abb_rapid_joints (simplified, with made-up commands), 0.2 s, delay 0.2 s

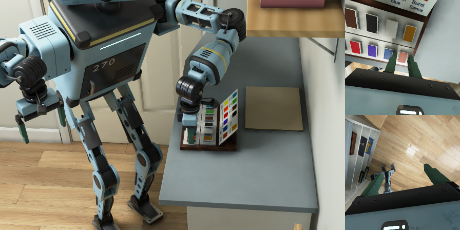R joints 15 118 25 107 118 -90 27, 420 -426 278, 0 0 -100, 0 -100 0, 110. L joints 124 19 -109 96 94 -73 124, 492 59 40, -1 0 -100, 76 -66 -1, 29. Torso joints 385. Base. Camera 1687 -822 1286, -66 44 -61, 59 81 -5
T_ROB_R: MoveAbsJ [14.8,117.5,24.9,107.4,118.2,-90.3,26.8], v10, fine, tool0;
T_ROB_R: g_MoveTo 110.0;
T_ROB_L: MoveAbsJ [124.0,19.4,-108.6,96.2,93.9,-72.9,124.4], v10, fine, tool0;
T_ROB_L: g_MoveTo 28.9;
Set_torso [385.2];
Set_base [0.0,0.0,0.0];

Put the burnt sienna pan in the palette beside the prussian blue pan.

T_ROB_L: MoveAbsJ [126.2,20.1,-106.7,97.0,96.0,-75.4,124.1], v150, fine, tool0;
T_ROB_L: g_MoveTo 60.0;
Set_base [-0.1,0.1,0.0];
